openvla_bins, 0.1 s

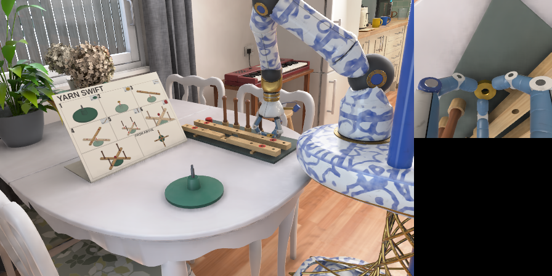R 244 -2 1266, 7 92 38, -66 33 -68, 27, tips 0 -18 131, 21 11 132, -20 11 132. Base. Camera 499, -6 -93 -37

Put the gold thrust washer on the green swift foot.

126 123 125 129 127 129 23 128 128 128 128 128 128 128 128 128 128 128 128
